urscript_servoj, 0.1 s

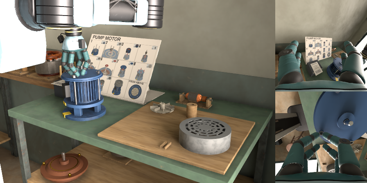R joints 84 26 -89 121 -96 91 -76, 332 -25 196, 0 0 -100, 99 -15 0, 7, tips 19 -12 131, 19 11 131, -19 12 131, -19 -11 131. L joints -1 22 55 127 -81 85 -108, 412 367 404, 80 -60 -7, -55 -77 32, 112, tips 19 66 131, 19 -66 131, -19 -66 131, -19 66 131. Torso joints 772. Base. Camera -441 -784 472, 80 51 -32, 54 -84 -1
servoj([1.4696, 0.4568, -1.5616, 2.1169, -1.6718, 1.5872, -1.3330]) # right
rq_move(240) # right
set_thumb([0.019, -0.012, 0.131]) # right
set_index([0.019, 0.011, 0.131]) # right
set_middle([-0.019, 0.012, 0.131]) # right
set_ring([-0.019, -0.011, 0.131]) # right
servoj([-0.0189, 0.3816, 0.9641, 2.2181, -1.4197, 1.4820, -1.8844]) # left
rq_move(0) # left
set_thumb([0.019, 0.066, 0.131]) # left
set_index([0.019, -0.066, 0.131]) # left
set_middle([-0.019, -0.066, 0.131]) # left
set_ring([-0.019, 0.066, 0.131]) # left
set_torso([0.772])
set_base([0.000, 0.000, 0.0000])

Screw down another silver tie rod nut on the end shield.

servoj([1.4857, 0.4493, -1.5749, 2.0732, -1.6613, 1.5703, -1.9870]) # right
set_index([0.019, 0.012, 0.131]) # right
set_base([0.000, 0.000, 0.0002])
